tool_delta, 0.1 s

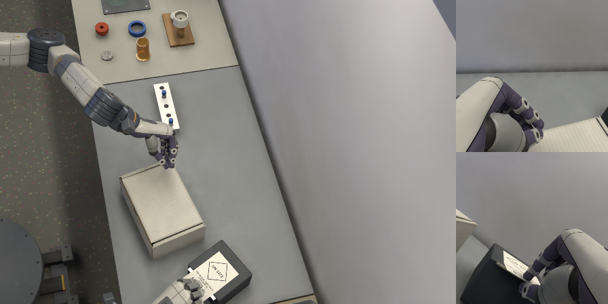R 39 1420 492, 58 66 48, 51 -75 43, 0, tips 15 38 125, 17 54 126, 6 43 72, -10 40 63, -22 39 57. L -38 1325 776, 29 82 -50, -86 0 -51, 0, tips 15 -41 124, 21 -51 126, 4 -50 125, -12 -51 122, -28 -53 109. Camera 1503, 7 85 52, 100 -8 0

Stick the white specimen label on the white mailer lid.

R500499501500500500500t500506498i501491497m500500497r500500498l501501498 L500500500500500500500t501496499i500503499m500501500r500499500l500500500
